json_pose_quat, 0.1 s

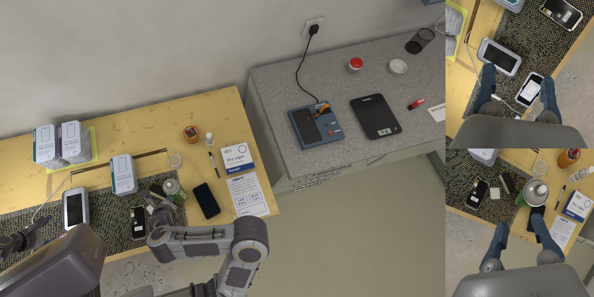R 344 -106 1064, 45 7 -89, 61 -76 24, 36. L 379 306 999, 29 -26 -92, -94 -24 -22, 72. Base. Camera 181 -273 1913, 34 -8 -94, -26 -97 -1
{"right": {"position": [0.344, -0.106, 1.064], "rotation": [0.046, 0.909, 0.346, 0.228], "gripper": 0.036}, "left": {"position": [0.379, 0.306, 0.999], "rotation": [0.013, 0.762, -0.616, 0.198], "gripper": 0.072}, "base": [0.000, 0.000, 0.000]}

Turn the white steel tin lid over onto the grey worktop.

{"right": {"position": [0.352, -0.098, 1.076], "rotation": [0.070, 0.861, 0.418, 0.280]}, "left": {"position": [0.388, 0.321, 0.978], "rotation": [0.008, 0.812, -0.528, 0.248]}}
